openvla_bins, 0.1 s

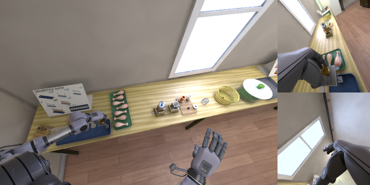R 296 215 484, 53 -36 77, 25 -80 -55, 96, tips 15 -12 123, 26 105 124, 5 106 125, -16 106 122, -40 102 103. L -299 232 858, -2 55 83, -82 47 -33, 31, tips 15 -24 125, 22 -69 125, 5 -70 125, -11 -41 65, -27 -38 59. Base. Camera 1043, 0 -54 -84

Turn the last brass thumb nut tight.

128 128 128 128 128 128 255 128 128 128 128 128 128 128 128 128 128 128 128 128 128 128 128 128 127 128 112 101 81 128 128 128 128 128 128 128 128 128 128 128 128 128 128 128 128 128 128
